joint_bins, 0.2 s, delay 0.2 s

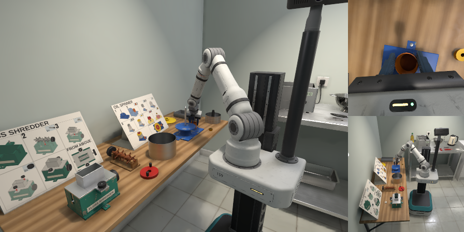R joints 119 42 104 134 -16 81, -281 -522 46, -36 -25 -90, -40 91 -9, 48. Torso joints 485. Base. Camera 801 279 542, -69 -65 -31, -68 73 -2

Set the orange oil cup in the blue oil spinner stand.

128 128 128 127 128 128 146 128 128 128 128
